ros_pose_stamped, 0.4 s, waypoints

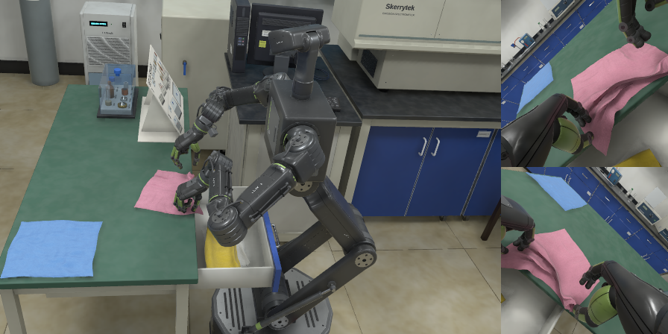R 372 -123 875, -9 -1 -100, 99 13 -9, 38, tips 15 21 124, 24 74 125, 6 74 125, -10 40 66, -21 39 60. L 369 66 816, -5 0 -100, -99 11 4, 15, tips 15 -32 124, 24 -62 125, 7 -62 125, -10 -40 66, -21 -39 59. Base. Camera 423 1470 1918, -15 -82 -55, -99 12 9
right_pose: {position: {x: 0.3723, y: -0.1230, z: 0.8751}, orientation: {x: -0.658, y: -0.752, z: 0.034, w: 0.031}}
right_gripper: {position: 0.0378}
right_thumb: {thumb_x: 0.0150, thumb_y: 0.0210, thumb_z: 0.1241}
right_index: {index_x: 0.0236, index_y: 0.0738, index_z: 0.1253}
right_middle: {middle_x: 0.0063, middle_y: 0.0738, middle_z: 0.1250}
right_ring: {ring_x: -0.0098, ring_y: 0.0402, ring_z: 0.0659}
right_little: {little_x: -0.0213, little_y: 0.0388, little_z: 0.0595}
left_pose: {position: {x: 0.3692, y: 0.0661, z: 0.8155}, orientation: {x: 0.667, y: -0.744, z: -0.013, w: 0.018}}
left_gripper: {position: 0.0145}
left_thumb: {thumb_x: 0.0149, thumb_y: -0.0321, thumb_z: 0.1242}
left_index: {index_x: 0.0241, index_y: -0.0617, index_z: 0.1254}
left_middle: {middle_x: 0.0070, middle_y: -0.0616, middle_z: 0.1251}
left_ring: {ring_x: -0.0097, ring_y: -0.0399, ring_z: 0.0658}
left_little: {little_x: -0.0210, little_y: -0.0392, little_z: 0.0593}
base: {forward: 0.0000, left: 0.0000, turn_left: 0.000}

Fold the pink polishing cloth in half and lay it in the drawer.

right_pose: {position: {x: 0.3946, y: -0.1323, z: 0.8684}, orientation: {x: -0.658, y: -0.752, z: 0.033, w: 0.030}}
right_gripper: {position: 0.0274}
right_thumb: {thumb_x: 0.0154, thumb_y: 0.0259, thumb_z: 0.1247}
right_index: {index_x: 0.0236, index_y: 0.0690, index_z: 0.1258}
right_middle: {middle_x: 0.0063, middle_y: 0.0683, middle_z: 0.1247}
right_ring: {ring_x: -0.0100, ring_y: 0.0402, ring_z: 0.0660}
right_little: {little_x: -0.0210, little_y: 0.0389, little_z: 0.0596}
left_pose: {position: {x: 0.3691, y: 0.0663, z: 0.8136}, orientation: {x: 0.667, y: -0.745, z: -0.015, w: 0.017}}
left_gripper: {position: 0.0147}
left_thumb: {thumb_x: 0.0148, thumb_y: -0.0324, thumb_z: 0.1242}
left_index: {index_x: 0.0243, index_y: -0.0627, index_z: 0.1257}
left_middle: {middle_x: 0.0060, middle_y: -0.0617, middle_z: 0.1252}
left_ring: {ring_x: -0.0098, ring_y: -0.0399, ring_z: 0.0659}
left_little: {little_x: -0.0207, little_y: -0.0392, little_z: 0.0593}
base: {forward: -0.0005, left: 0.0002, turn_left: 0.000}
